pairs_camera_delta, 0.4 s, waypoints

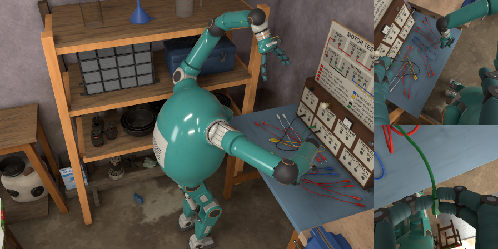R 502 275 1579, -21 76 61, -7 61 -79, 4, tips 0 -12 129, 12 8 130, -12 10 131. L 383 -237 1391, 42 85 32, -73 52 -43, 126, tips 0 75 145, 12 -74 147, -12 -74 147. Base. Camera 1350, 0 -75 -66

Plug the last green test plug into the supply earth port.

R: position x=+0 y=+0 z=+0 grip=-4 thumb thumb_x=+0 thumb_y=+11 thumb_z=-6 index index_x=+0 index_y=-9 index_z=-5 middle middle_x=+0 middle_y=-10 middle_z=-5 | L: position x=+0 y=+0 z=+0 | base forward=+1 left=+0 turn_left=+0.2
